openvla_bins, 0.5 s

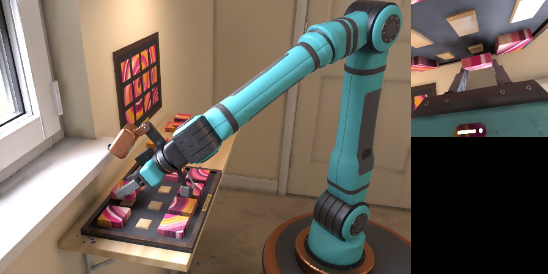R -187 116 874, -76 49 43, -23 41 -88, 54. Camera 1372, 0 -91 -42

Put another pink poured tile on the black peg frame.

130 142 134 128 128 128 102
